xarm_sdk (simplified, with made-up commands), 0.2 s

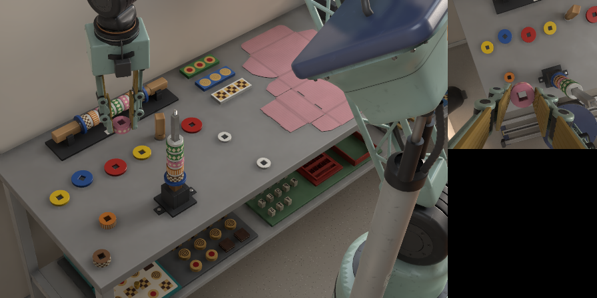R 670 227 321, 1 1 -100, -41 -91 -2, 41. Base. Camera -367 886 1463, 51 -48 -71, -65 -76 4
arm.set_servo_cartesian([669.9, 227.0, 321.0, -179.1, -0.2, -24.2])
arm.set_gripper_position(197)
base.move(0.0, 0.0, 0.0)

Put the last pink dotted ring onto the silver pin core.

arm.set_servo_cartesian([652.2, 186.1, 352.0, -180.1, 0.2, -23.7])
arm.set_gripper_position(169)
base.move(0.0, 0.1, 0.0)
